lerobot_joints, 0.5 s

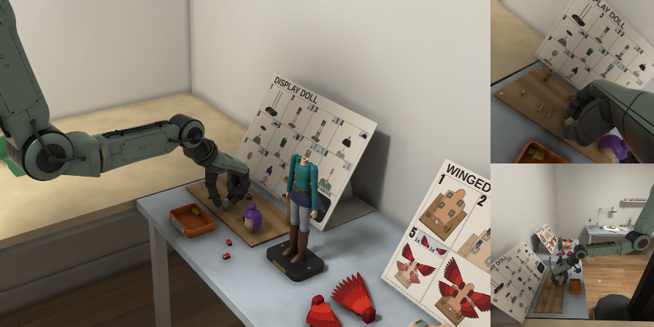R joints -13 6 80 -5 -50 9, 606 130 785, 0 0 -100, 99 11 0, 23, tips 19 36 148, 30 77 150, 9 78 149, -13 48 80. Torso joints 762. Camera 33 -1038 1590, 42 77 -47, 89 -46 2
{"j1.pos": -13.4, "j2.pos": 6.2, "j3.pos": 79.8, "j4.pos": -5.5, "j5.pos": -49.6, "j6.pos": 9.1, "grip.pos": 20, "thumb_x.pos": 19.5, "thumb_y.pos": 35.5, "thumb_z.pos": 148.3, "index_x.pos": 30.3, "index_y.pos": 77.4, "index_z.pos": 149.8, "middle_x.pos": 8.6, "middle_y.pos": 77.6, "middle_z.pos": 149.4, "ring_x.pos": -13.3, "ring_y.pos": 48.0, "ring_z.pos": 80.1, "t1.pos": 761.6}

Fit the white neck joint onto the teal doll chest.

{"j1.pos": -13.4, "j2.pos": 6.1, "j3.pos": 79.6, "j4.pos": -5.6, "j5.pos": -49.2, "j6.pos": 9.3, "grip.pos": 13, "thumb_x.pos": 19.5, "thumb_y.pos": 39.5, "thumb_z.pos": 148.3, "index_x.pos": 30.3, "index_y.pos": 73.4, "index_z.pos": 149.8, "middle_x.pos": 8.6, "middle_y.pos": 73.6, "middle_z.pos": 149.4, "ring_x.pos": -13.3, "ring_y.pos": 48.0, "ring_z.pos": 80.2, "t1.pos": 761.6}
